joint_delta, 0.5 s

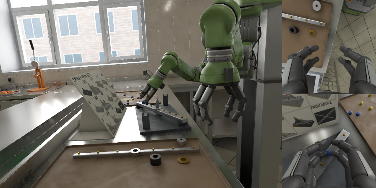R joints -44 3 57 57 106 120 -77, 555 74 89, 57 -20 -80, -34 -94 -1, 9, tips 18 -12 146, 18 12 147, -18 13 148, -18 -13 148. L joints 57 13 82 23 105 164 58, 346 611 148, 0 0 -100, -98 -18 0, 55, tips 19 36 146, 18 -35 146, -18 -36 146, -18 35 146. Torso joints 667. Base. Camera 533 1102 327, 4 -98 -20, -100 -3 -7

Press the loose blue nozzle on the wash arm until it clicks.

R501496483504510480517501t500501501i500500500m500499499r500505498 L500499501500500500500499t500499500i500500500m500500500r500500500 B500500500
